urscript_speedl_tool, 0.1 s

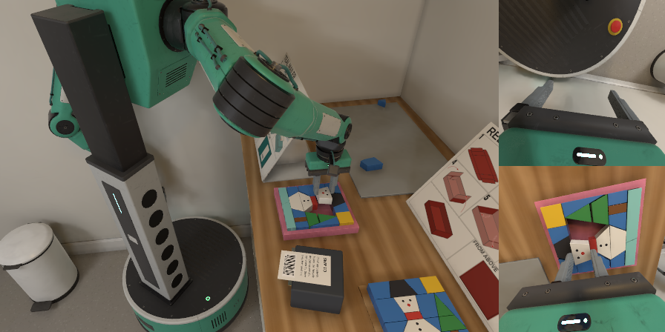R 181 662 689, -1 100 -1, -100 -1 -9, 34. L -520 1126 1123, 0 100 -1, -99 0 -11, 110. Base. Camera 1593, -3 63 77, 100 5 0

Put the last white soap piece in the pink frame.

speedl(in_tool([-0.003, -0.002, 0.023, 0.00, 0.00, 0.00]), a=5) # right
rq_move(189) # right
speedl(in_tool([0.000, 0.000, 0.000, 0.00, 0.00, 0.00]), a=5) # left
rq_move(0) # left
set_base([0.000, 0.000, 0.00])
